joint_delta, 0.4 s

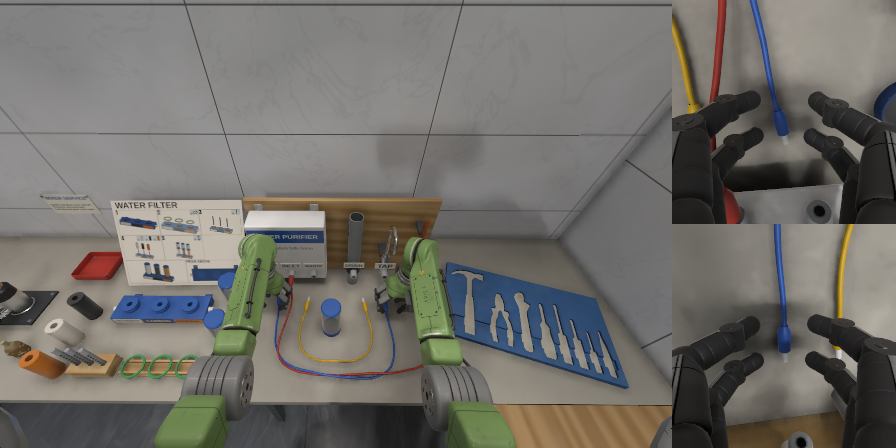R joints 2 8 31 60 148 123 43, 541 -167 47, -1 18 -98, -8 98 18, 39, tips 19 -27 146, 18 28 146, -18 27 146, -18 -27 146. L joints 0 7 38 51 40 -118 -60, 554 200 46, 0 0 -100, 16 99 0, 39, tips 19 27 146, 18 -27 146, -18 -26 146, -18 27 147. Torso joints 818. Base. Camera 115 1 828, 71 0 -71, 1 -100 0

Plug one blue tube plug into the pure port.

R498508483493514476513499i500500500m500500500r500500500 L496516475490481527475501t500500500i500500500m500498501r500500500
